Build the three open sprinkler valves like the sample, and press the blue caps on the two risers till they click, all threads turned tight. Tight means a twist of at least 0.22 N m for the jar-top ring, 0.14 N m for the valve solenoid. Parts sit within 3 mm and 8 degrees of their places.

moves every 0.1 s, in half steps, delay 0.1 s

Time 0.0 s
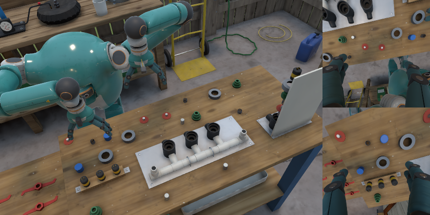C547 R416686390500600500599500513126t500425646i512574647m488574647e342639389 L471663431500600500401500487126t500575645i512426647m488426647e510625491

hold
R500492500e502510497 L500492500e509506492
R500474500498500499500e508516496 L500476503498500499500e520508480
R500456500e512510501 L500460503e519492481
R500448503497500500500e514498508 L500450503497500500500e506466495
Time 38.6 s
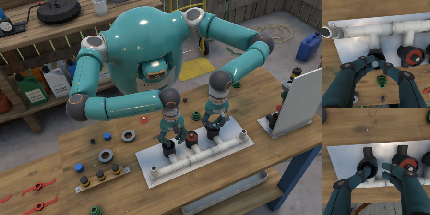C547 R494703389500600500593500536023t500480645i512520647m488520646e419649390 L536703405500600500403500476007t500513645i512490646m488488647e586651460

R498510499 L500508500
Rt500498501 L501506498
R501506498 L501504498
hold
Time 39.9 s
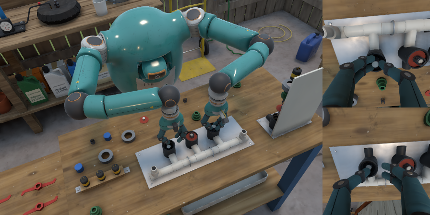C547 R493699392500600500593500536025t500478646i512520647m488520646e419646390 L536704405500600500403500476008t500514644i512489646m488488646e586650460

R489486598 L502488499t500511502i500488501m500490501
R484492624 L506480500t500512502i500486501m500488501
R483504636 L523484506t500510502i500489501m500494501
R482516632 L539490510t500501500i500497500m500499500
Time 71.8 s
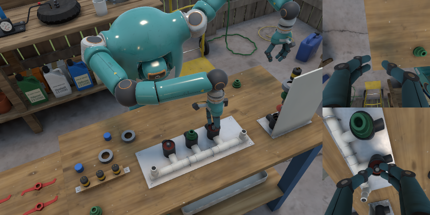C547 R534697404502600500489500599019t500482646i512517646m488518647e459645401 L620692494500600500403500477024t500521645i512480646m488480646e584612555

R458454462
R435466442m500500499
R416480426
R407490420e414494467
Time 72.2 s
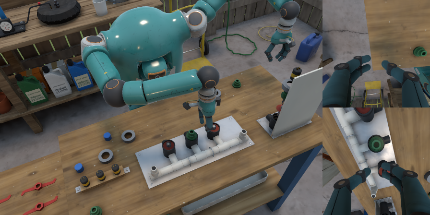C547 R521689393502600500489500599024t500479646i512520647m488520647e446642395 L620692494500600500403500477024t500521645i512480646m488480646e584612555

R405498419e412496473
R405500419499500502500e416500480
R405502419e424502484
R406500417499500502500e426500489
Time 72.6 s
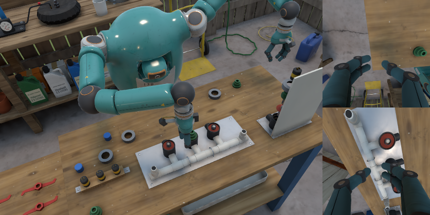C547 R500689375502600500489500599024t500479646i512520647m488520646e427642391 L620692494500600501403500477024t500521645i512480646m488480646e584611556

R404500417e432500492
R406498417499500502500e436498498
R405500419e442498501
R409504422e452498502
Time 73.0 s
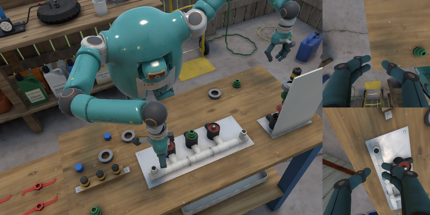C547 R479689357501600501489500599024t500479646i512520647m488520646e413642390 L620692494500600500403500477024t500521645i512480646m488480646e584612556

R419506429
R434510443
R456512462
R475512477
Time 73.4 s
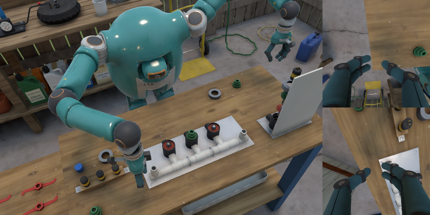C547 R465691345501600501489499599024t500479646i512520647m488520646e406643390 L620692494500600501403500477024t500521645i512480646m488480646e584612555

R488510489
hold
hold
hold
B500498500
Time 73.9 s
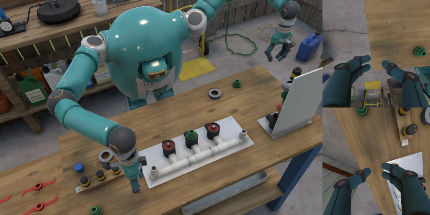C547 R463692343501600500489500599024t500479646i512520647m488520646e406643390 L620692494500600501403500477024t500521645i512480646m488480646e584612555

B500494500
B500489500
B500483500
B500477500
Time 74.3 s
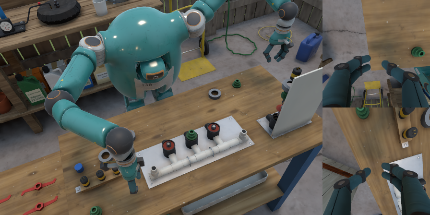C547 R459692342500600500489500599024t500479646i512520647m488520646e402643389 L616692493499600500403500477024t500521645i512480646m488480646e580612554

B500473500
B500470500
B500467500
B500465500
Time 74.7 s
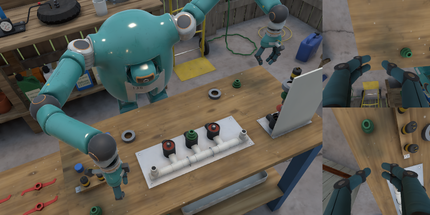C547 R447692337500600500489500599024t500479646i512520647m488520646e390643384 L604692488500600501403500477024t500521645i512480646m488480646e568612549

B500465500
B501465500
B501467500
B500470500
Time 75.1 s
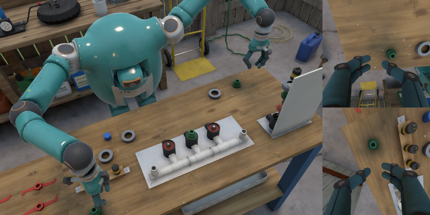C547 R433692331501600500489500599024t500479646i512520647m488520646e375643378 L589692482500600501403500477024t500521645i512480646m488480646e554612543

B500473500
B500477501
B500482501
B500488500
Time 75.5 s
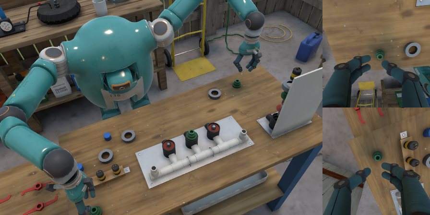C547 R423692327501600500489500599024t500479646i512520647m488520646e366643374 L580692478500600501403500476024t500521645i512480646m488480646e544612540

R502498501499500502500 B500494499
hold
hold
hold
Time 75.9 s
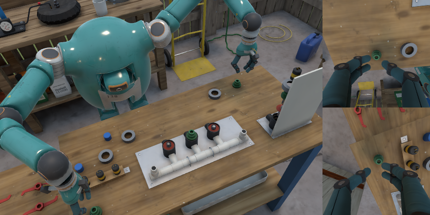C547 R422692327500600500489500599024t500479646i512520647m488520646e365643374 L579692478500600501403500477024t500521645i512480646m488480646e543612539

hold
hold
E510498
E535494
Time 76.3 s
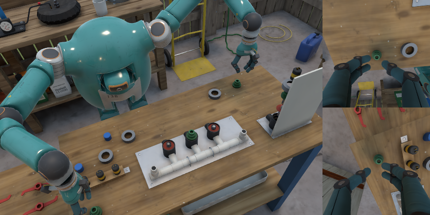C547 R422692327500600500489500599024t500479646i512520647m488520646e365643374 L579692478500600501403500477024t500521645i512480646m488480646e543612539

E568489
E598484
E616481
E615481
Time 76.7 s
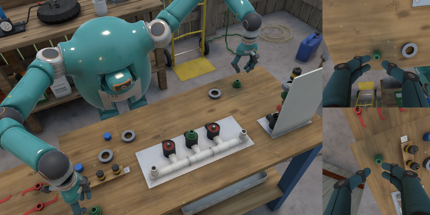C547 R422692327500600500489500599024t500479646i512520647m488520646e365643374 L579692478500600501403500477024t500521645i512480646m488480646e543612539

E597484
E564490
hold
hold
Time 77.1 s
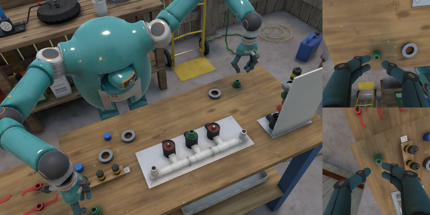C547 R422692327500600500489500599024t500479646i512520647m488520646e365643374 L579692478500600501403500477024t500521645i512480646m488480646e543612539

hold
hold
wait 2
R503516501t500498500i500502500m500502501 L488500503t500504500i500497500m500497500
R506534501t500491500i500509500m500509501 L475502510t500509500i500491500m500491500
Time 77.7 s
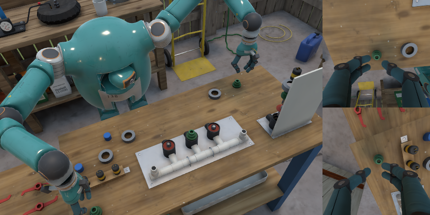C547 R422692327500600500489500599024t500479646i512520647m488520646e365644374 L578692478500600501403500477024t500521645i512480646m488480646e542611539

R506546501m500509500 L466506514i500492500
R503548501 L467510512
R503546501 L493518504
R502538499 L521528495
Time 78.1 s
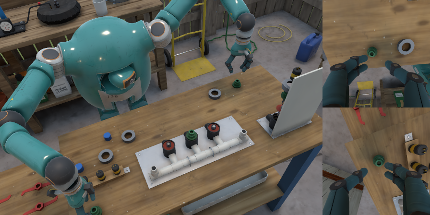C547 R423702327500600500489500599041t500471646i512528647m488528647e365649374 L572693480500600500403500477041t500529645i512472647m488471646e540610541

R502524499 L535542491
R500510500 L535552491
L523546494499500498500
L509532496
